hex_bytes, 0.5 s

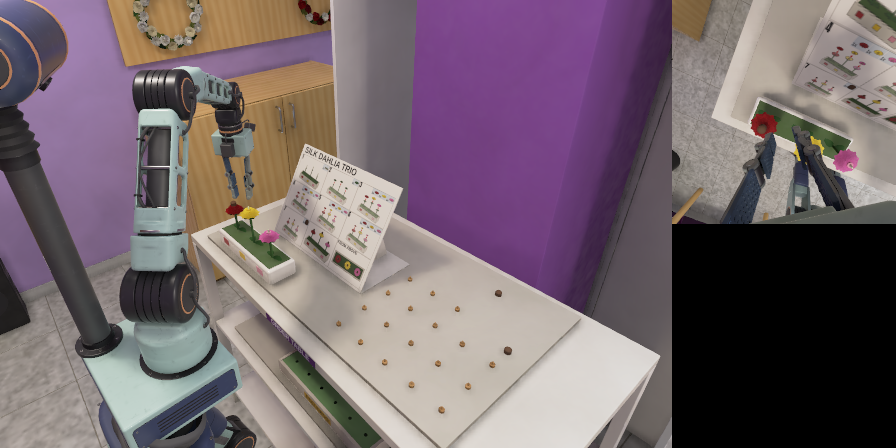R -300 611 1175, 0 100 1, 98 0 -20, 31. Base. Camera 819, -2 53 85, 100 4 0

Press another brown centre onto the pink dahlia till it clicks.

60BDA57607F787693BC66800800800
